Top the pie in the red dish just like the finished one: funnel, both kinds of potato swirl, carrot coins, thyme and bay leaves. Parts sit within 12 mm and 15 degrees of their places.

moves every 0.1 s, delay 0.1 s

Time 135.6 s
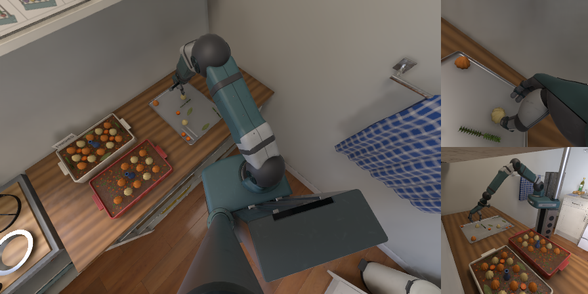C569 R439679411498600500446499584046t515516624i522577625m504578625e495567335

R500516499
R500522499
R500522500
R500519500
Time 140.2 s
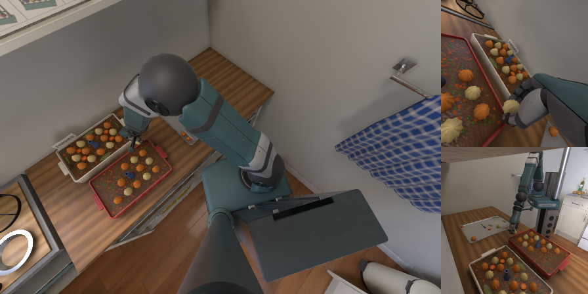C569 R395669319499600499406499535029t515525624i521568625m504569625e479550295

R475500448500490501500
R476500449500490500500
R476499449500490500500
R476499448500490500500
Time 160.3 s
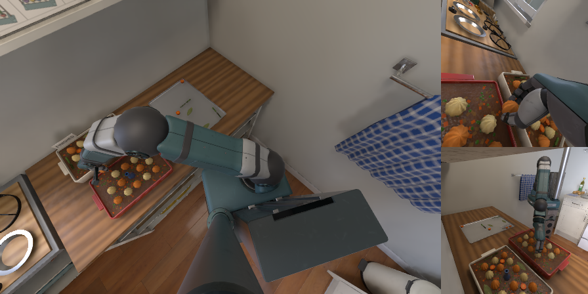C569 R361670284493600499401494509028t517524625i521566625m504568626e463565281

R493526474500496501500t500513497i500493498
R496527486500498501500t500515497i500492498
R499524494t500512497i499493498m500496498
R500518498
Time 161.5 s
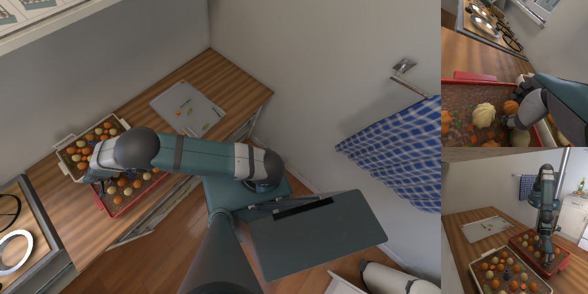C569 R358685274493600498400493504040t516518625i522573626m504574626e457577276

Rt499502500
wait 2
R500493500
R500486500
R500479500
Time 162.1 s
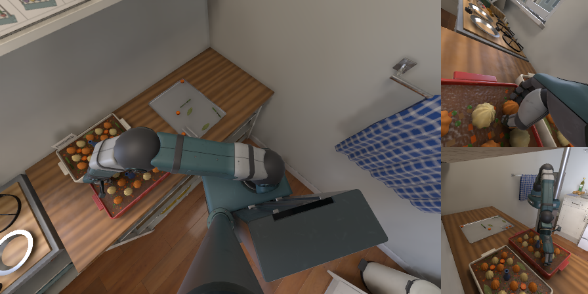C569 R358684274493600498400493504039t515520625i522574626m504574626e457576276

R500476500
R500477500
R500482500
R500489500
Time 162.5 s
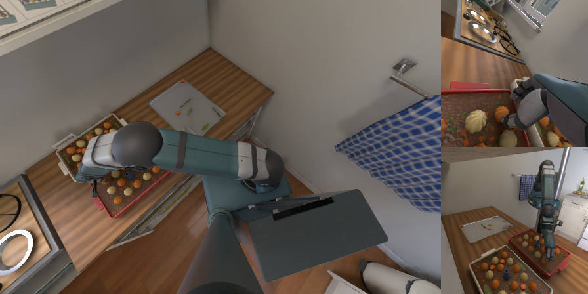C569 R358675274493600498400493504039t515520625i522574626m504574626e460571276

hold
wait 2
Rt500499500i499501500m500499499
Rt500492501i498509502m500490495
Rt500481501i497520501m501478479
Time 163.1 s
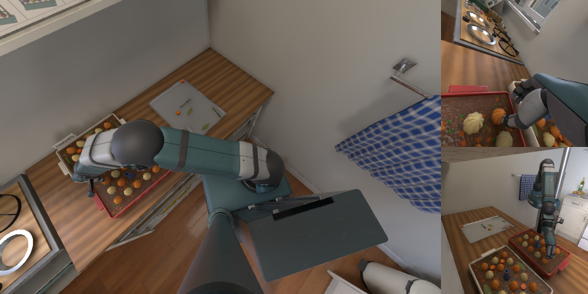C569 R358672274493600498400493504039t515520625i521574626m504574625e461569276

Rt500473499i495525498m502472461
Rt500476497i495521496m502482457
Ri497512497m501494473
Rm500499489
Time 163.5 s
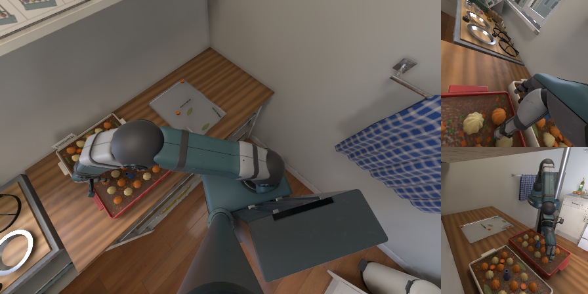C569 R358672274493600498400493504063t515494625i516601625m506544586e461569276

Rm500500497
hold
hold
hold
R505495506501500500500t500513502i500486502
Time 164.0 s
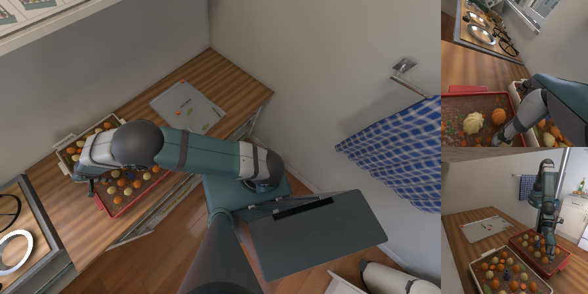C569 R358672274493600498400493504072t515488623i515606624m506544575e461569276

R511490514502500500500t500517502i500482502
R520491526503501500500t500515501i500485501
R526496535504501500500t500511500i500489500
R529499540505501500500t500511500i500489500
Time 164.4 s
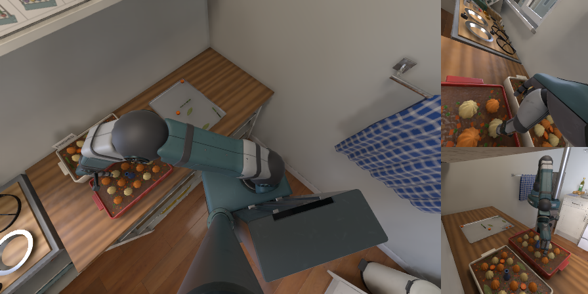C569 R364669282493600502400493505046t515504625i515588626m506544575e464564278

R531500542505501499500t500513500i500489500
R532500543505502499500t500511500i500490500
R531500544505502499500t500508500i500495500
R531500544506502499500t500499499i500497499
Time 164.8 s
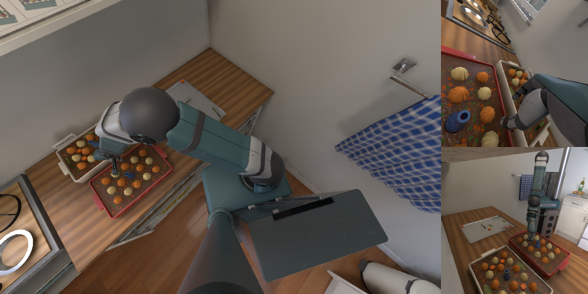C569 R377669300493599509401492507026t515518625i515575626m506544575e470557285

R531500544506502499500t501505499i501491499m500500498
R531500544505503499500t500502500i500497500m500500499
R532500545505504498500t500508499i500493499m500500498
R532501545505503498500t500500501i499503500m500500501
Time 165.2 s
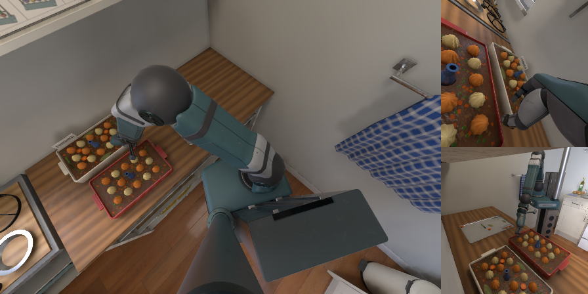C569 R390669318494598518401493510020t515522624i516569625m506544573e476553292

R531500544506503498500t500499500
R531500544505504498500
R532500545505504498500
R532500545505504498500
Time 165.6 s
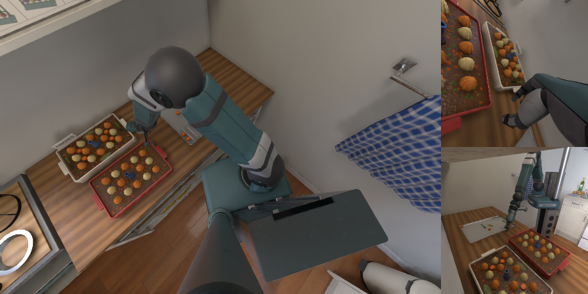C569 R403669337498597525401494515021t515522624i515571625m506544574e481550299

R532500545505504497500
R532500545505504497500
R531500544505504497500
R532500544505504497500
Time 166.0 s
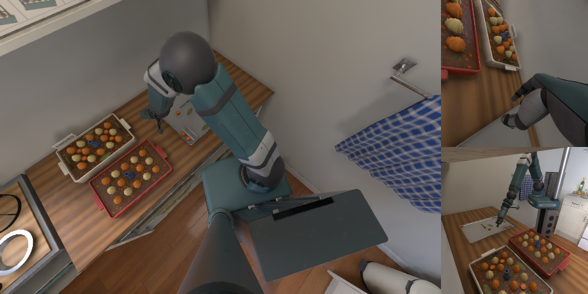C569 R416669355503595532402497520021t515522624i515572625m506544574e487549306

R532501544505504497500
R531504544505504497500
R529509540504504497500
R522518529503503498500
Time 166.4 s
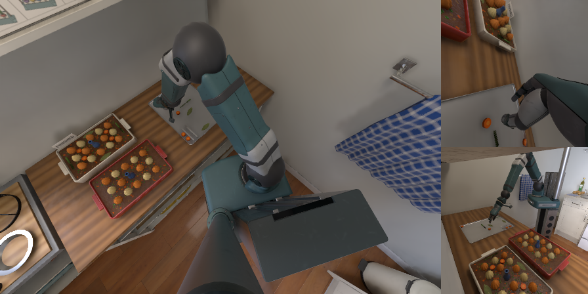C569 R429670374509592538403499526021t515522624i515572625m506544574e491549313

R514525518502502499500
R507524509
R503517503
R501509501
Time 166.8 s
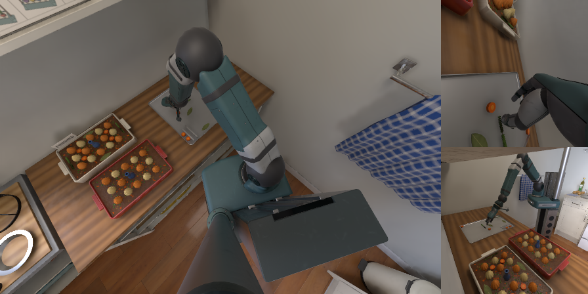C569 R434680380512591540404500528021t515522624i515572625m506544574e490555320

hold
hold
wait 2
R501511499
R501521499
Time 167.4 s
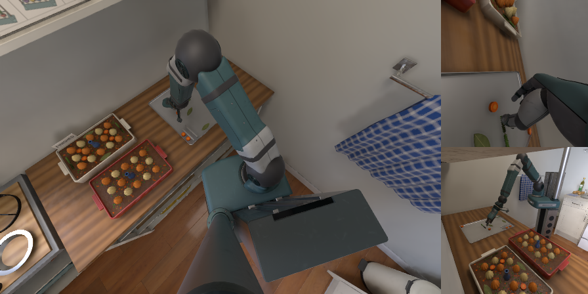C569 R434681381512591540404500528021t515522624i515572625m506544574e489557322

R500524500
R500521500t500505500i500496500
R500517500
R500512500t500505500
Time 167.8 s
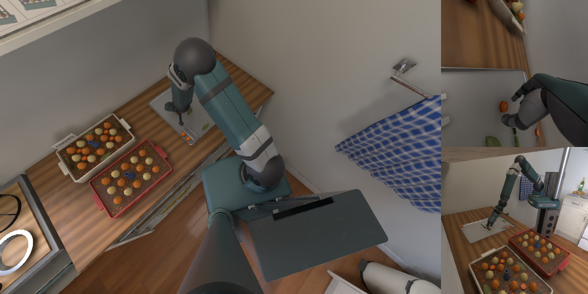C569 R434690380512591540404500528020t515522624i515571625m506544574e486563325

R500507500t500504500i500496500
Rt500503500
Rt501504500i500496500
Rt501504500i500495500
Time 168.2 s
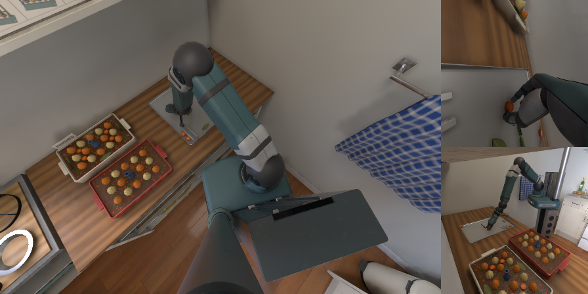C569 R434693381512591540404500528013t514527624i515567625m506544574e484566326

Rt501504500
Rt501504500i501494500
Rt501503499i501496499
R501501499t501506498i501493498m500500498
R501492499t502510497i502489496m500500497
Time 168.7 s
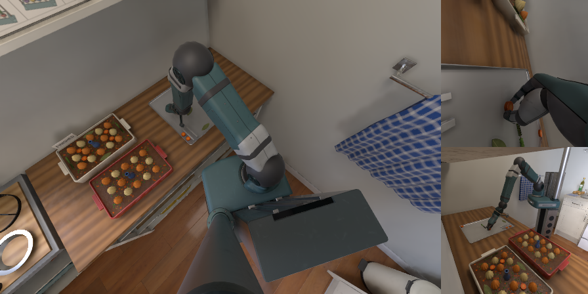C569 R434693381512591540404500528010t515530624i515565626m506544574e485566326

R501482500t501510497m500500497
R500477501t501507498i501493498m500500497
R500480500t500505499i500497499m500500497
R500488500m500500497
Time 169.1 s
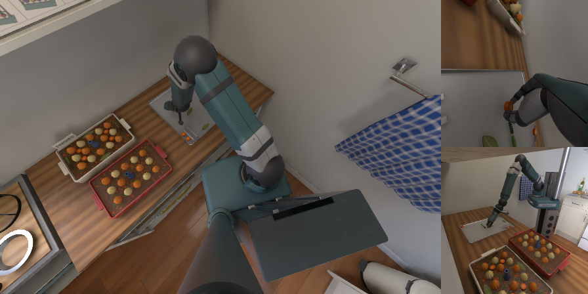C569 R434686380512591540404500528009t515530624i516564625m506544570e487561324

Rm500500497
Ri501495499
hold
hold
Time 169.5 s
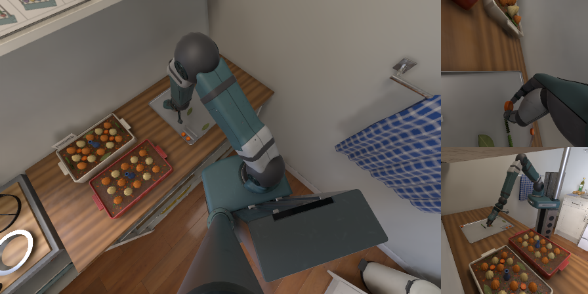C569 R434684380512591540404500528009t515530624i516564625m506544567e488559323

R500490500
R499478499500499499500
R496468491500497499500
R491465480501494498500
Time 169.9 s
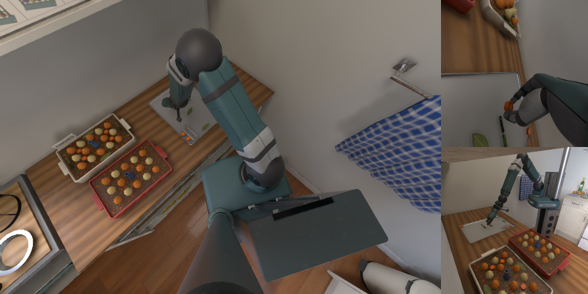C569 R434678380512591540404501527009t515530624i516564625m506544567e490556321

R485475468501490497500
R481489458501487495500t501506499i500494499
R478497453501485495500t501507498i500493498m500500499
R477499451501485495500t501508498i500492498m500500498
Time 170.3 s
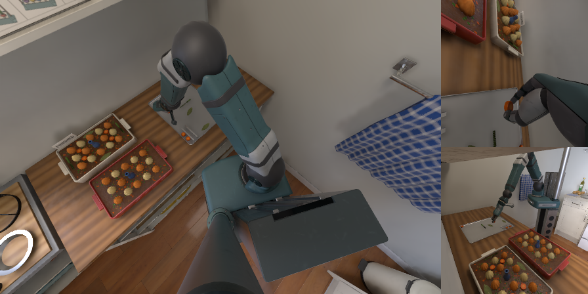C569 R427669365510589544401505511009t515530624i515564625m506544567e491548311

R477500450501484495500t501507498i501493498m500500497
R476500450502484496500t501508498i501493498m500501498
R476500450502484496500t501509498i501491498m500501498
R477501450502484496500t501510498
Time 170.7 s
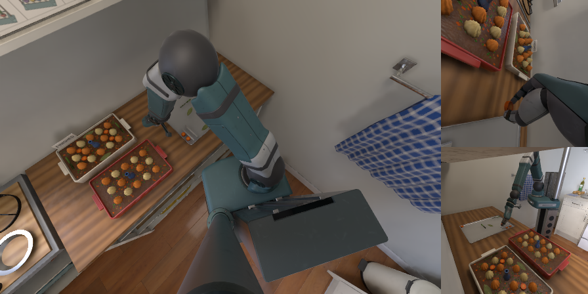C569 R418669345505588548401512488009t515530624i515564625m506545564e488546303

R477501449502484496500t501510497i501490497
R477500449502484496500
R477500450502484496500
R477501450502484496500
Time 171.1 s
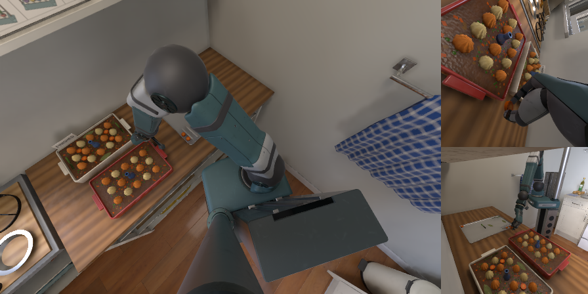C569 R408669324498586551408519465009t515531624i515564625m506545563e484546294

R478503450502484497500
R479507452502485497500t501509498i501492498
R485518463502489498500t501510498i501491498
R490526476501493499500t501510497
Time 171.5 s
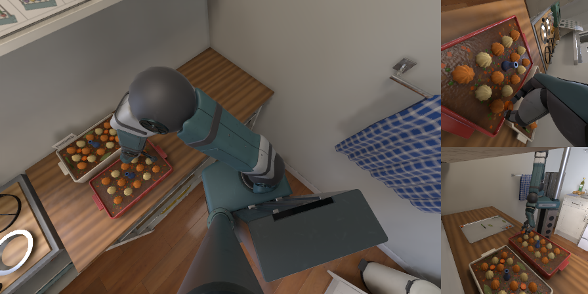C569 R399672305491584553419525447009t515530624i515564625m506545563e479548286

R495526487
R498521494500499500500t501507498i501493498
R500516497t501503500i501495499m500500501
R500512499i501496499
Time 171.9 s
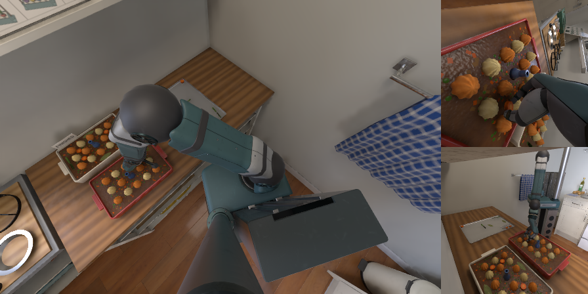C569 R397682301489584553422526443009t515531624i515564625m506545563e472555284

R500507499t500502500i500499500
Rt500500499i500501500m500500499
Rt500498499i500503500m500500499
Rt500496500i500504500
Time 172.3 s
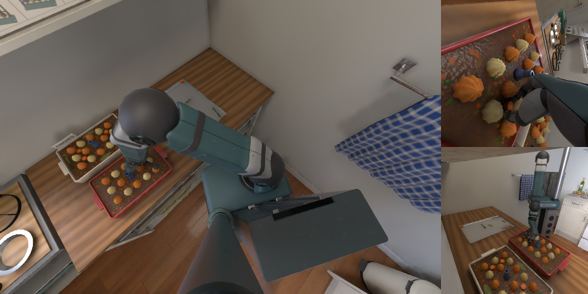C569 R397684300489584553422526443011t515529624i515566626m506545563e470557284

Rt500497500
Rm500499504
Rt500499500
hold
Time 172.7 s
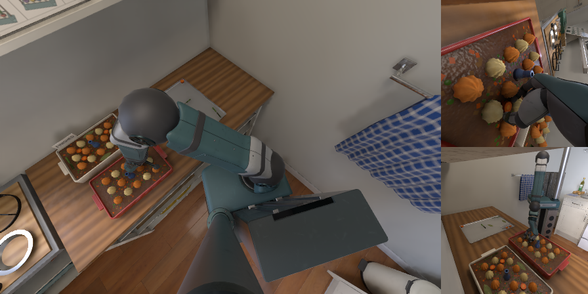C569 R397684300489584553422526443015t515526624i515569626m506544565e470557284

hold
R500489500
R501477502500501500500
R506469506498505501500t500499500m500500502
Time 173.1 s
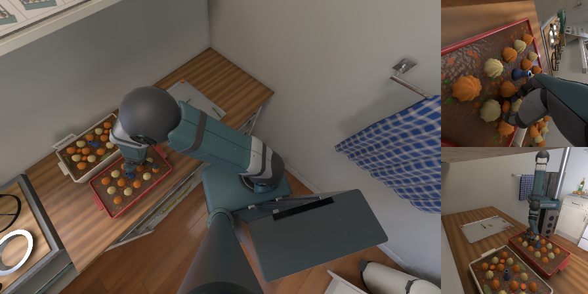C569 R397681300489584553422526443016t515526624i515569626m506544567e471556284

R511468511495511501500
R514476515493514502500m500500502
R517487518492516502500t500498500m500500502
R517494518492517502500m500500502
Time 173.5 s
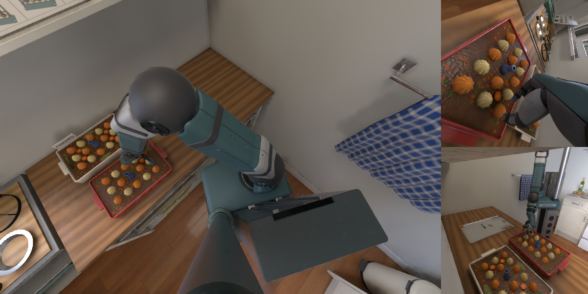C569 R402670305495588548413520455016t515525624i515569626m506544569e479547285

R517497518492517502500m500500502
R518499518493516502500m500500502
R517499519493516503500m500500502
R517499519493517503500m500500502
